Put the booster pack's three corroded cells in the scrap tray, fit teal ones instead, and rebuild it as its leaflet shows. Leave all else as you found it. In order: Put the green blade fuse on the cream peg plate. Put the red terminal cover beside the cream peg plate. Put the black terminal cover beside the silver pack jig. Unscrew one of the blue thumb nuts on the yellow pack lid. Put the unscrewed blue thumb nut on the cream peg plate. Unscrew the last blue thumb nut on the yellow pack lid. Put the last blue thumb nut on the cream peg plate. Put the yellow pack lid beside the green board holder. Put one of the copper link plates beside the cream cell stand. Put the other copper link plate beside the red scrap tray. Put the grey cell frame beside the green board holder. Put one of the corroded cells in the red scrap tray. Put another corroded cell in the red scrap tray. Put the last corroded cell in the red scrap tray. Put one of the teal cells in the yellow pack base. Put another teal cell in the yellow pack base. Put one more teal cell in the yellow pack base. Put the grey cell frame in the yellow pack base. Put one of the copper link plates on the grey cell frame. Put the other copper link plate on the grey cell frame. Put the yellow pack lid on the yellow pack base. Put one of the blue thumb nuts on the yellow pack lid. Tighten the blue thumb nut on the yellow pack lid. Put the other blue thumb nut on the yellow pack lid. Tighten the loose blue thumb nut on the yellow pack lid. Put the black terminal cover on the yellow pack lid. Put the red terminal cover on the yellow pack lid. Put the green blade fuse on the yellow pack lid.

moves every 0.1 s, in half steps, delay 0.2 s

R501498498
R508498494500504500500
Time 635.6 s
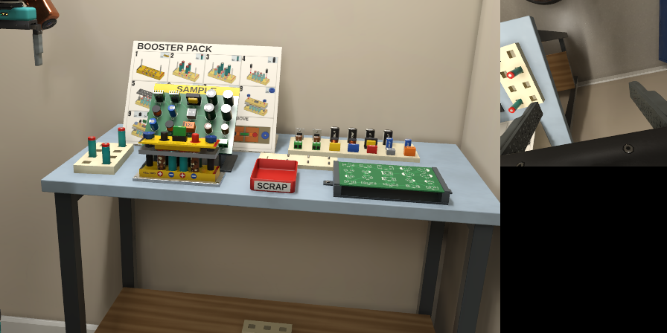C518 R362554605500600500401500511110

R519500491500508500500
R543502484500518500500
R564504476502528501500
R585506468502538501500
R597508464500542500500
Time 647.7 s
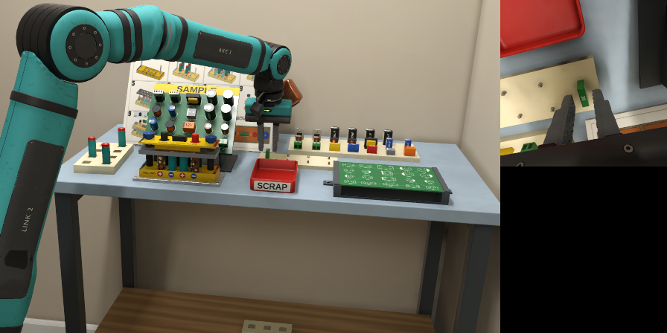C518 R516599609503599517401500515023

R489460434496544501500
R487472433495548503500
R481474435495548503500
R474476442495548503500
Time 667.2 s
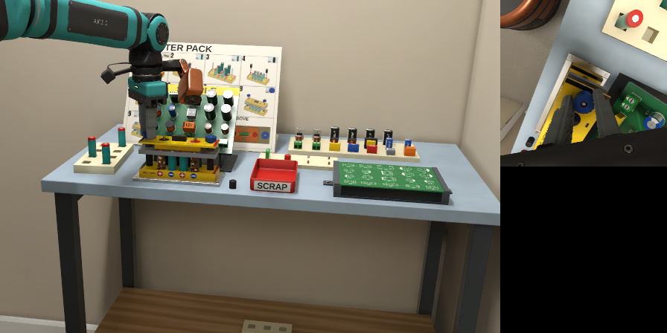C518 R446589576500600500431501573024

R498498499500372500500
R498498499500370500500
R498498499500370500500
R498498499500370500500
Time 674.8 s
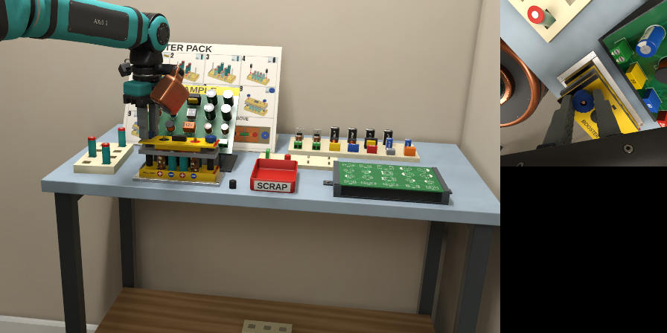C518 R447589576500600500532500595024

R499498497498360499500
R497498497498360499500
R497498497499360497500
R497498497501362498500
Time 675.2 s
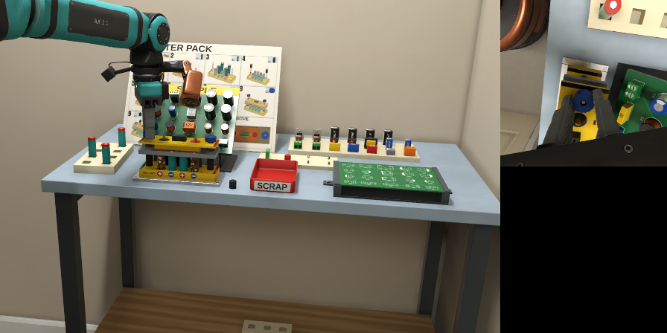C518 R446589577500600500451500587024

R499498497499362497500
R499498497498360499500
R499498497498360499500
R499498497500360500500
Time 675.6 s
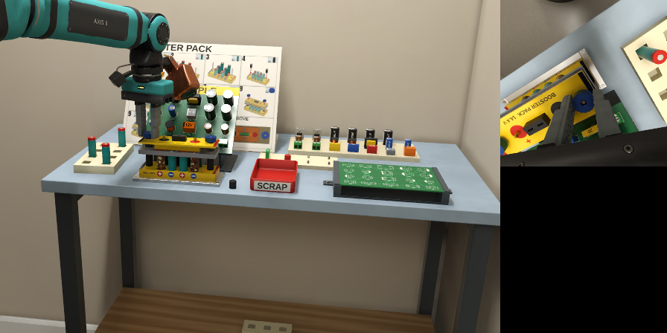C518 R446589577500600500403500523024

R499498497501360498500
R499498497501360498500
R499498497501360498500
R499498497499362497500
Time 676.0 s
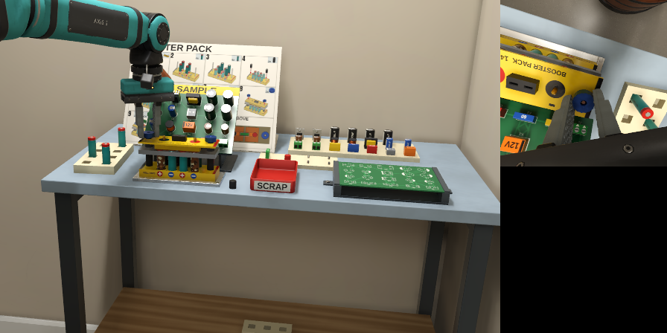C518 R446589577500600500418500443024

R501498498501362498500
R501498498501362498500
R501498498500360500500
R501498498500360500500
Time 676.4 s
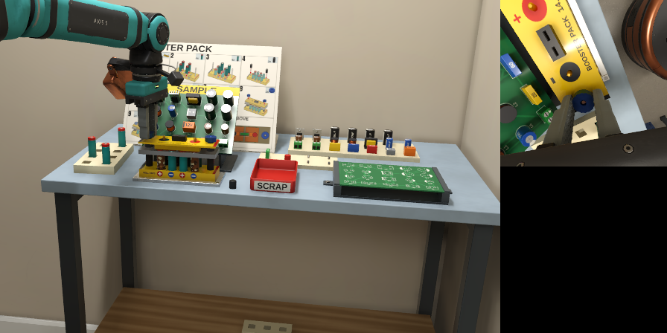C518 R446589576500600500486500401024

R501500498500360500500
R499498497500368500500
R499498497500406500500
R499498497500448500510
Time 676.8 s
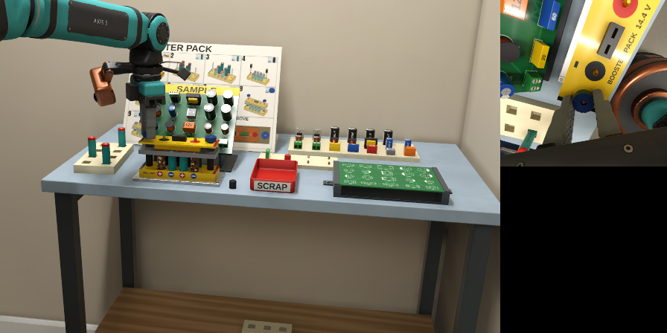C518 R446589576500600500563500422024

R499498497500482500508
hold
hold
hold
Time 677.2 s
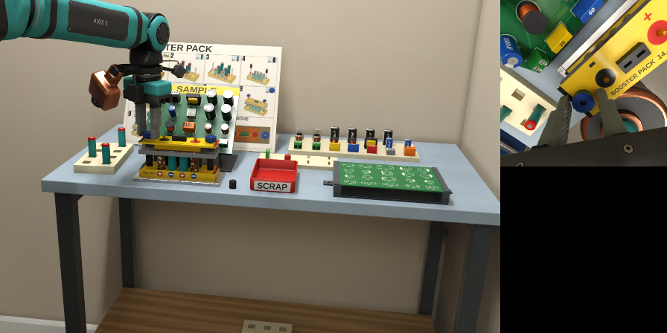C518 R446589576500600500579500439032

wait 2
R500498500500546500500
R500498500500592500500
R500498500501628498500
R499496497501638498500
R499496497503640499500
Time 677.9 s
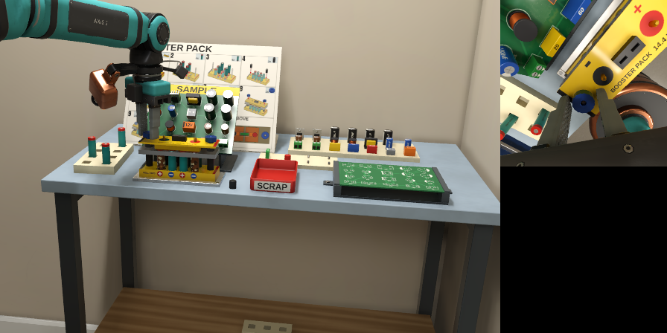C518 R446589576500600500556500417032

R499496497502640501500
R499498497502640501500
R499498497502638501500
R499498497502638501500
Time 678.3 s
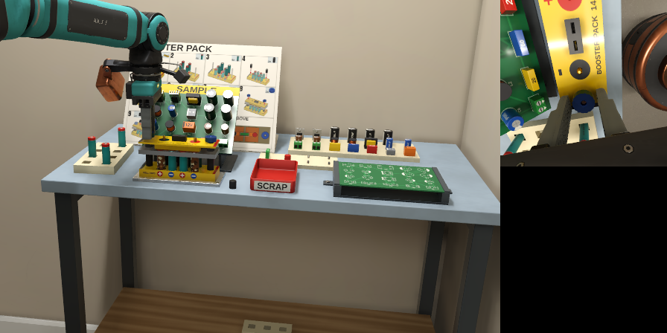C518 R446589576500600500467500405032

R499498497500638500500
R498498499500640500500
R498498499500640500500
R498498499501640498500
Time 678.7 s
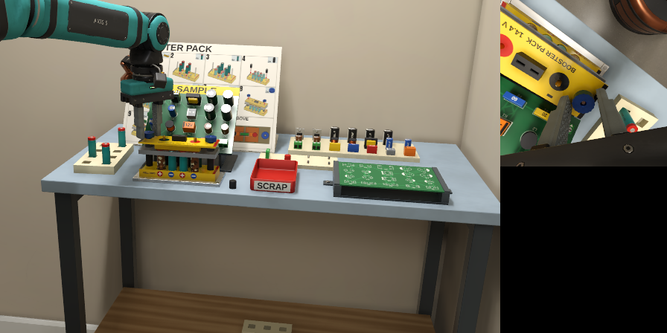C518 R446589576500600500413500451032

R499496497501640498500
R499498497501640498500
R499498497503640499500
R499498497502638501500
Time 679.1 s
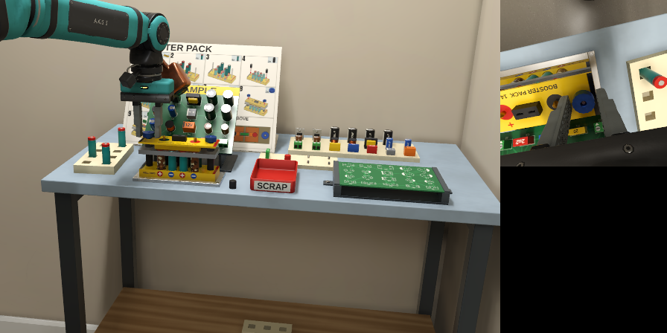C518 R446589576500600500405500532032

R499498497500638500500
R498498499500638500500
R498498499500640500500
R498498499500640500500
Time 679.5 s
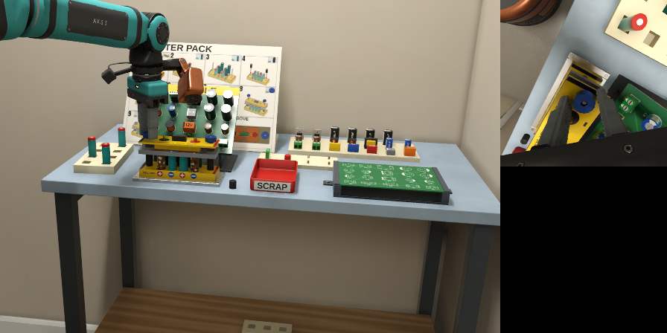C518 R446589576500600500459500591032

R499496497500640500500
R501498498500640500500
R501498498500640500500
R499498497500638500500
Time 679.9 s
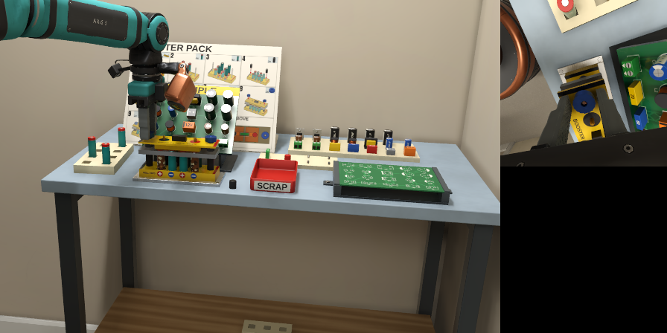C518 R446589576500600500540500592032

R498498499500638500500
R498498499500638500500
R499498497502632501500
R499498497502594501500
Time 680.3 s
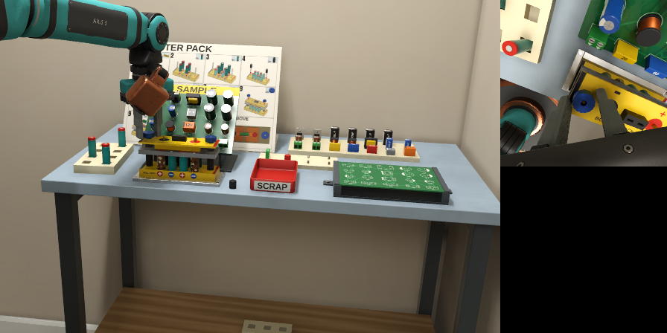C518 R446589576501600500595499533032

R499496497502552501467
hold
R501498498499506502500
hold
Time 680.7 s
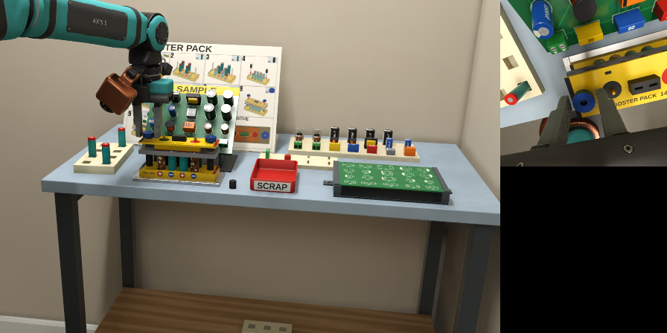C518 R446589576501600500598499480025

hold
hold
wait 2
R498498499500454500500
R498498499500406500500
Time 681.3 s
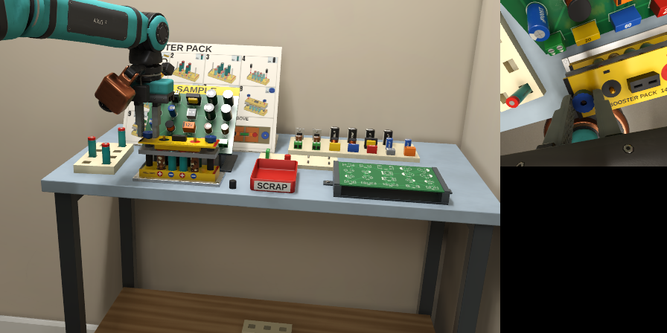C518 R446589576500600500598500479024

R498498499500370500500
R499498497500362500500
R499498497498362499500
R499498497498360499500
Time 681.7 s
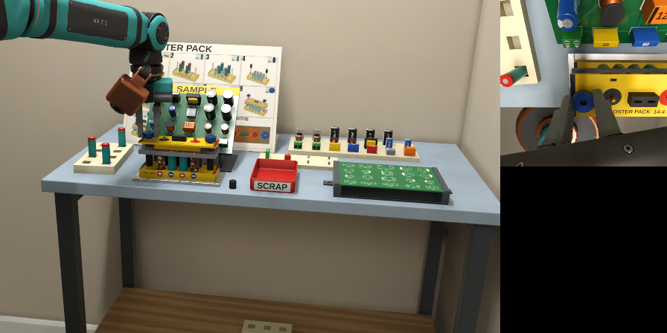C518 R446589576500600500595500531024

R499498497498360499500
R499498497498360499500
R499498497498360499500
R499498497498360499500
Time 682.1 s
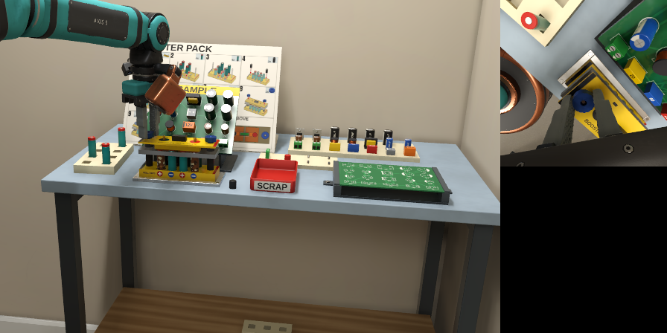C518 R446589576500600500532500595024

R499498497498360499500
R499498497499362497500
R499498497499362497500
R499498497501362498500
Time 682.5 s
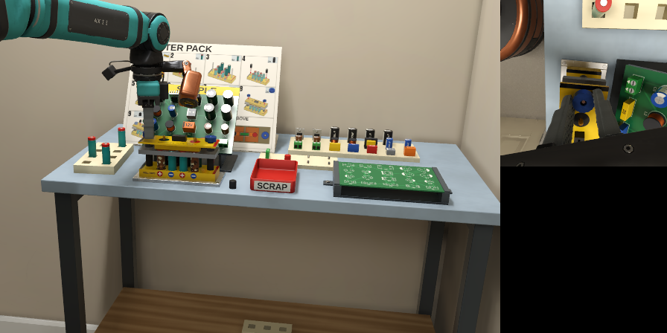C518 R446589577500600500460500592024

R499498497498360499500
R499498497498360499500
R499498497499360497500
R499498497501360498500
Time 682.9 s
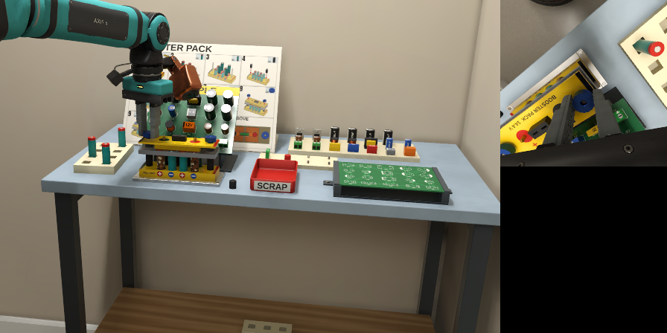C518 R446589577500600500406500533024

R499498497501360498500
R499500497501360498500
R499500497501360498500
R499500497501362498500
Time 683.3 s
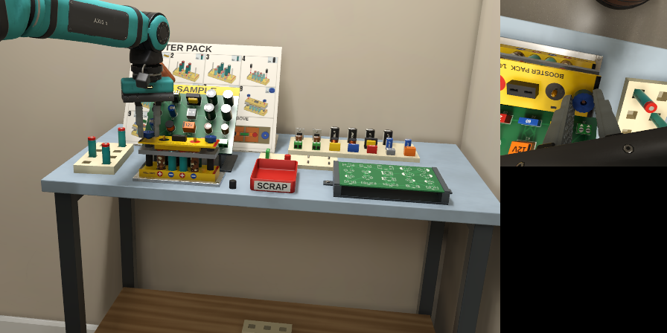C518 R446589576500600500412500452024

R501500498501362498500
R501500498501362498500
R501500498501360498500
R501500498501360498500
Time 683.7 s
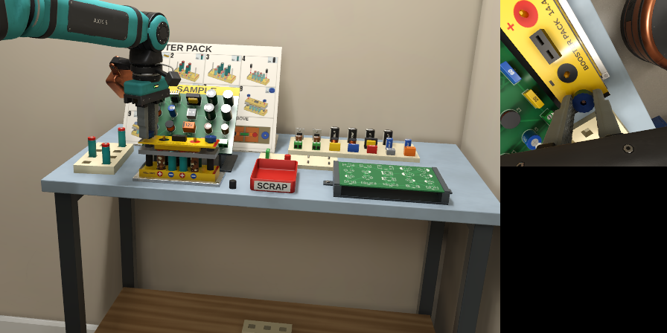C518 R446589576500600500475500403024

R501500498500360500500
R501500498500368500500
R501498498500406500500
R501498498501448498510
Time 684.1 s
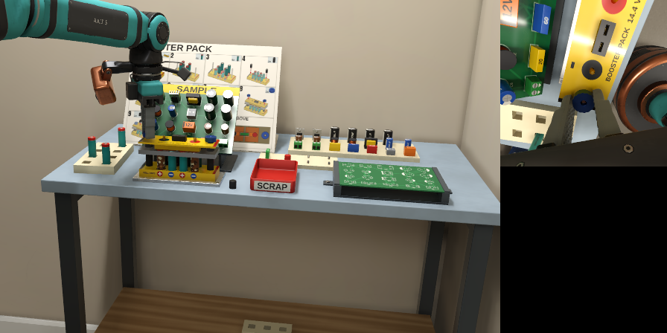C518 R446589576500600500555500417024

R500498500500482500507
R498498499
R498498499500498500500
R499498497
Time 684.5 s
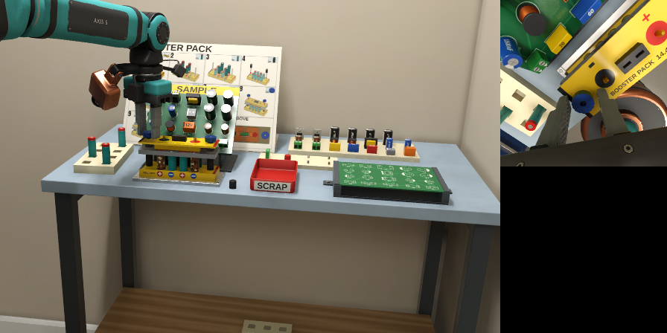C518 R446589576500600500579500439031

hold
hold
hold
hold
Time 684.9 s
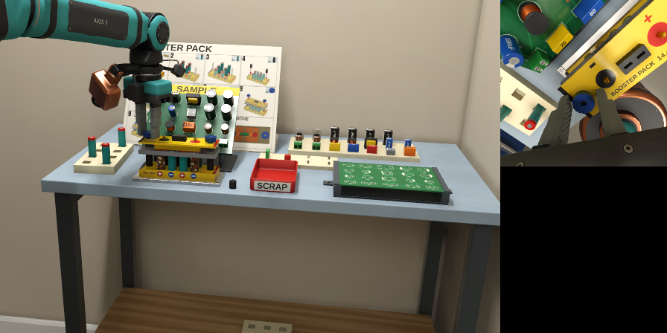C518 R446589576500600500580500439031

hold
R499496497500546500500
R499496497500594500500
R499498497500630500500
R498498499502638501500
R498498499502640501500
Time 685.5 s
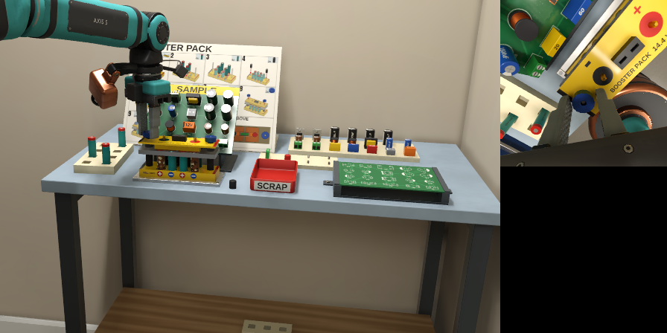C518 R446589576500600500557499418031

R499498497503640499500
R499498497500640500500
R499498497500638500500
R498498499502640501500
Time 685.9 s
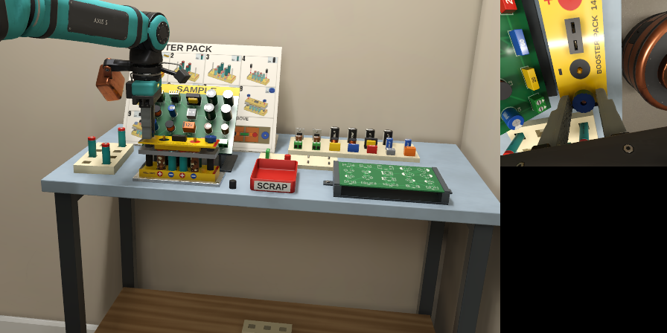C518 R446589576500600500477500403031

R501498498503640499500
R499496497501640498500
R499496497500638500500
R498498499500638500500
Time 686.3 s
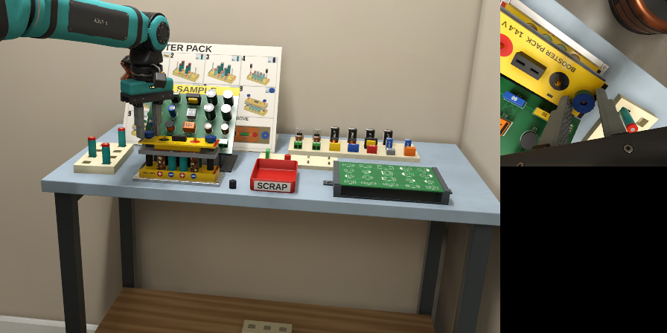C518 R446589576500600500413500451031

R498498499502640501500
R499498497501640498500
R499498497501640498500
R499498497500638500500
